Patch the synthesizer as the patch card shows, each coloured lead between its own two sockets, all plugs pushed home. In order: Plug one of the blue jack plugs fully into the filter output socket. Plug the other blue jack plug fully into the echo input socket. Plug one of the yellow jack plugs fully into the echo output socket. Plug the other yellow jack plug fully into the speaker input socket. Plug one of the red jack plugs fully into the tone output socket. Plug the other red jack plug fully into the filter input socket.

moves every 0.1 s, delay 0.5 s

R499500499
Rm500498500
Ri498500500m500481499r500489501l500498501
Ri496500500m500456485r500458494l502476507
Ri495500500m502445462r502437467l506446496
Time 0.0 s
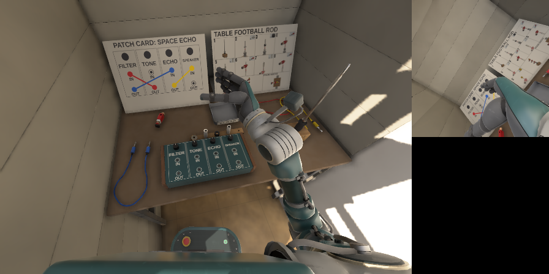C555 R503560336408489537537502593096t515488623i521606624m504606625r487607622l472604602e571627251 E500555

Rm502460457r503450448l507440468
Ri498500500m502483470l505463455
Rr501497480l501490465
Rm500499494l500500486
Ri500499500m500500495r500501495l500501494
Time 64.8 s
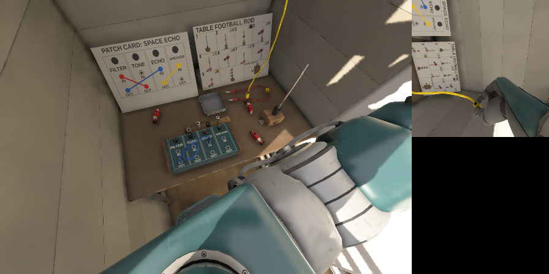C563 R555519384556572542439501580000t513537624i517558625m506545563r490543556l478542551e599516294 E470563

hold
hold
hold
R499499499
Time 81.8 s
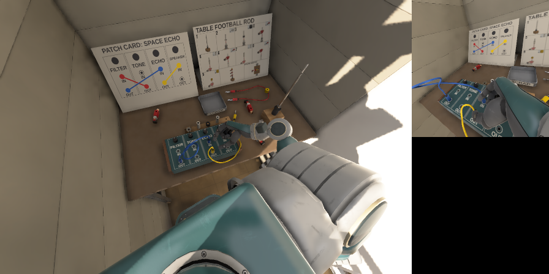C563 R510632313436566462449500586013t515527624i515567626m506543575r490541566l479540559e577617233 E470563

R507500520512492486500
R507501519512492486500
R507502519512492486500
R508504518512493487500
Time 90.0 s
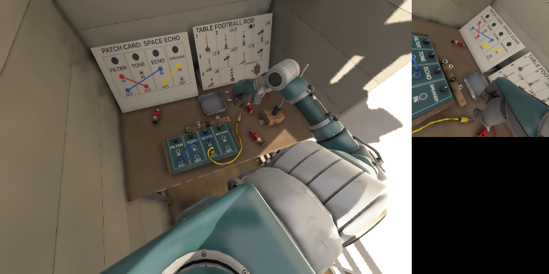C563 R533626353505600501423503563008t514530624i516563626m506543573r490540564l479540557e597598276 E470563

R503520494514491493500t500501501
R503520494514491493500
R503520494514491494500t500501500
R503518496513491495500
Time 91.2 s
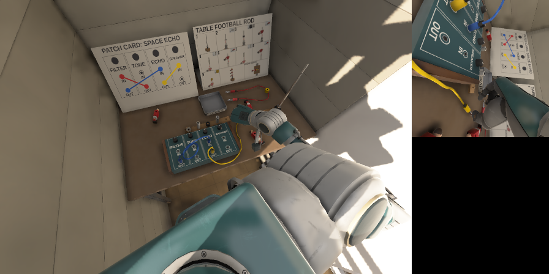C563 R538649350522581554406503534014t515527624i515568626m506543574r490540565l479539559e598601252 E470563

R501505504500499500500
R503511508500498500500
R504515511500497500500
R504514511501497500500
R503513508
R502511505t500502500i500497500
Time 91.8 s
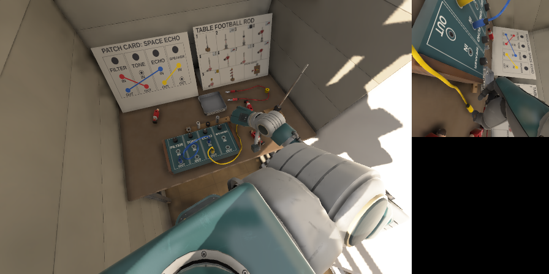C563 R538651350522581555406503534014t515527624i515568626m506543574r490540565l479539559e597602251 E470563

R500509502t500504500i500495500
R499507501i500495500
R499504499t500504500i500494500
Rt500503500i501495500
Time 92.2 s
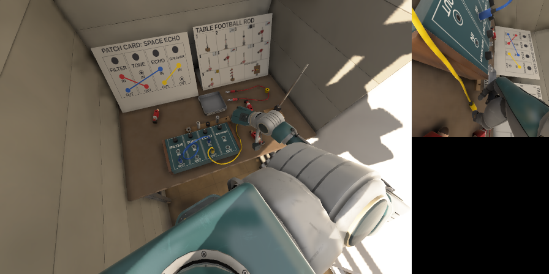C563 R540656354520581555405503530014t515527624i515568626m506543574r490540565l479539559e599600256 E470563

Rt500503500i501494500
Rt500504500i501492499
Ri501492499
Rt500502500
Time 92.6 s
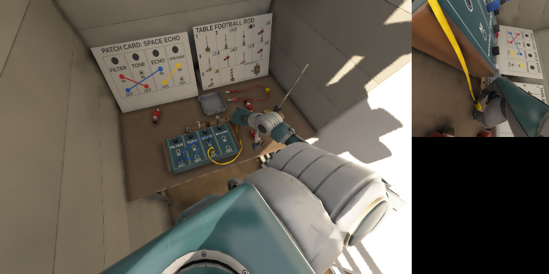C563 R540660356520580556405502530009t515530624i515564626m506543574r490540565l479539559e598601258 E470563

Rt500507498i502488496m500500499
Rt502516494i504480492m500500497r500500498l500500498
R501500499t503522491i505475489r500500497l501500497
R501497499m500500497r500500497
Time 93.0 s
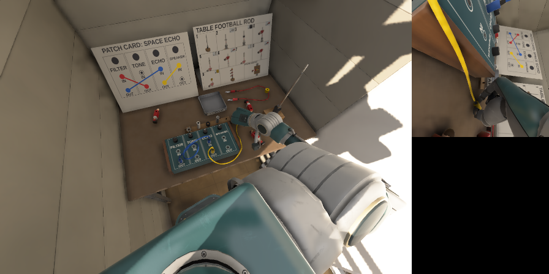C563 R540660356519580556405502530003t515534624i515561627m506543574r490540565l479539559e598601258 E470563

R500492499t502522491i504475489m500500497r500500497l501501498
R499486499t501515495i503482493m500500497r500500497l500500498
R499482499t501509497i502487496m500500497l500500498
R499481499m500500497r500500497l500500498
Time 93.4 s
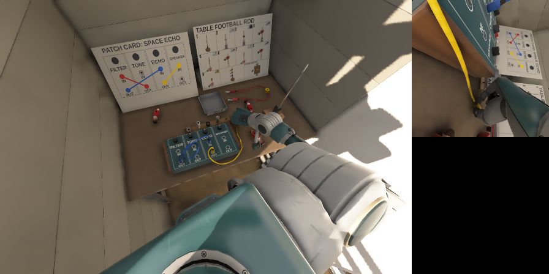C563 R540660356519580557405502530001t515535624i516558626m506544573r490540565l479539559e598601258 E470563

R499487499t501510497m500500497l500501498
Ri502488496m500500497r500501498l500501498
hold
Rm500500497r500501499l500501498
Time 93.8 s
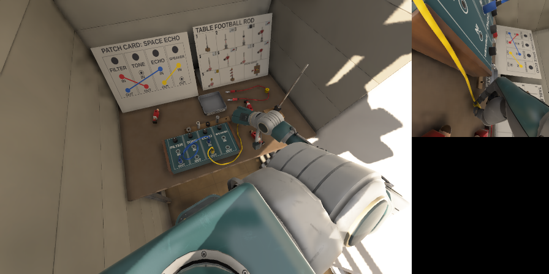C563 R540657356520580556405502530000t515535624i516557626m506544569r490540561l479540555e599600257 E470563

hold
R500494499t502516495i503485494m500501498r499501499e501499500
R500485499t502517495i503484494r499501499e502496501
R499477499497501501500t502517494r500501499
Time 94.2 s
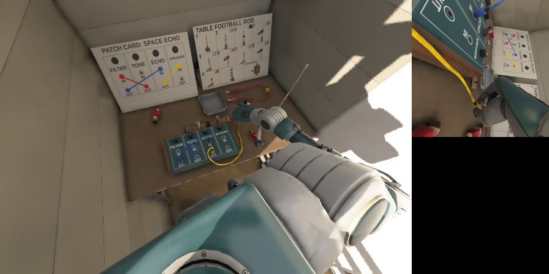C563 R540652356520581556405502530002t515534624i516557626m506544565r490540558l479541552e600598258 E470563

R498473500494504502500r500502499
R498473500490507504500
R497474499487509505500
R497475499485509506500
R497476498484510507500
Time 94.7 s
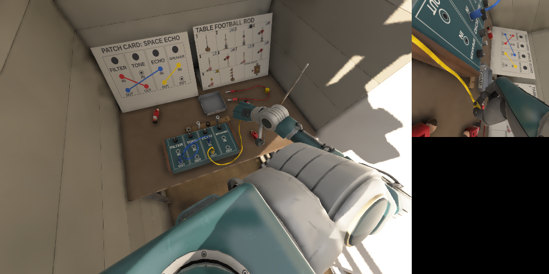C563 R541648356520581556405502530002t515534624i517557626m506545563r490541557l478542551e601597257 E470563

R497476497485510508500
R496477496485510508500
R495478494485510509500
R495479494486511509500
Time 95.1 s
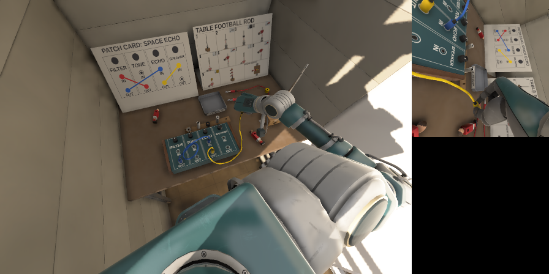C563 R540638355519589541408502539001t515535624i517557626m506545563r490543556l478542551e603594262 E470563

R494481491486511510500
R493483490487510510500t503516495
R491485488487510511500
R490487486487510511500
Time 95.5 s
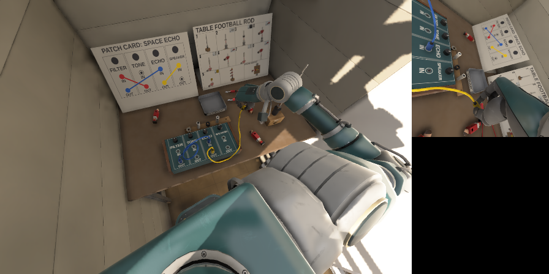C563 R538629353513597518414502551001t515535624i517557626m506545563r490543556l478542551e603591269 E470563

R490489485488510512500
R490492484489510512500
R489495483489510513500
R488497482489510513500
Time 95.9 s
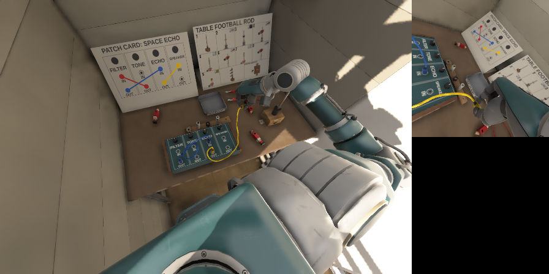C563 R535622349500600499423501563002t516534624i517557626m506545563r490543556l478542551e603591272 E470563

R488499482489510513500
R489500482490510513500
R489502482491511514500
R489505482491511515500
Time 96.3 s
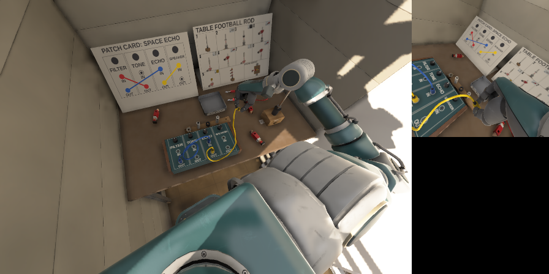C563 R531618343482597484432500574002t516534624i517557626m506545563r490543556l478542551e602594270 E470563

R489509482491510515500
R490512484492510515500
R492516486493510515500
R494519489494510515500
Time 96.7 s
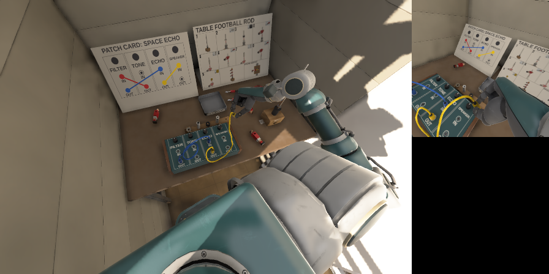C563 R526617335461588474444500583002t516534624i517557626m506545562r490543556l478542551e599600263 E470563

R496521492494509514500
R498522495495508512500
R499521497497506508500
R499520499499503504500
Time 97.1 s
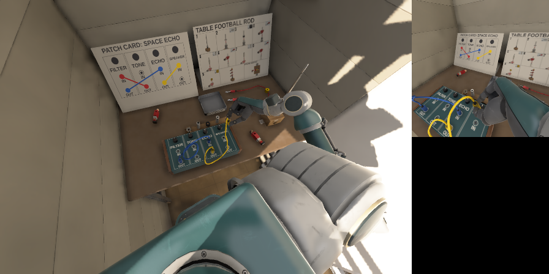C563 R521620329440575472457499590002t516534624i517557626m506545563r490543556l478542551e593607250 E470563

R498515499
Rt504517494
hold
R500500500
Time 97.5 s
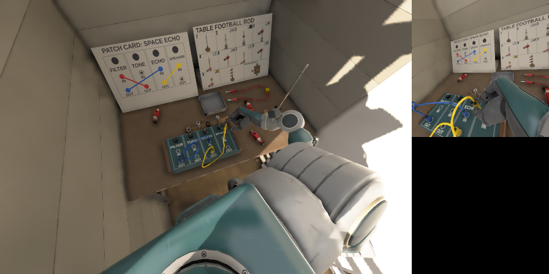C563 R519628326424560476469499595002t516534624i517557626m506545562r490543556l478542551e584613237 E470563

hold
hold
R501504501501500500500
R502508501502500500500
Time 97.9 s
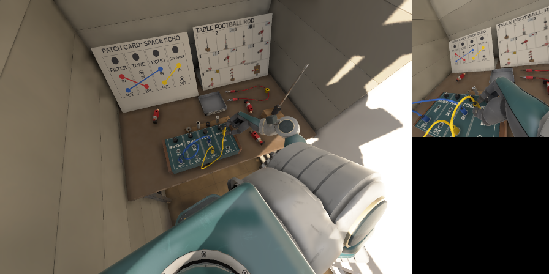C563 R519633326422558476470499595002t516534624i517557626m506545563r490543556l478542551e580615234 E470563

R502510501
R500508500
R499507500
R499506500
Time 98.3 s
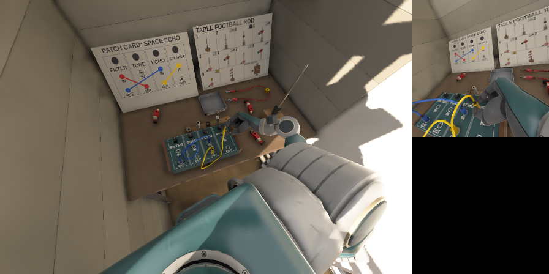C563 R519634326422558476470499595002t517534624i517557626m506545563r490543556l478542551e580615235 E470563

R499504500
hold
Rt501516494
hold
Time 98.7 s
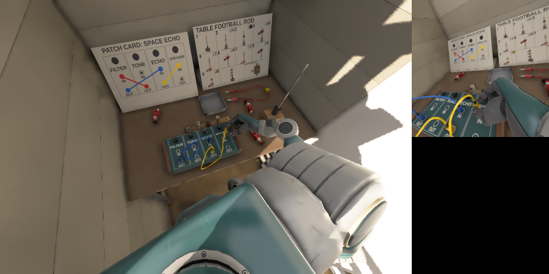C563 R520637327422558477470497595002t517534624i517557626m506545563r490543556l478542551e579615234 E470563

hold
R499503499
R499506499
R499508500
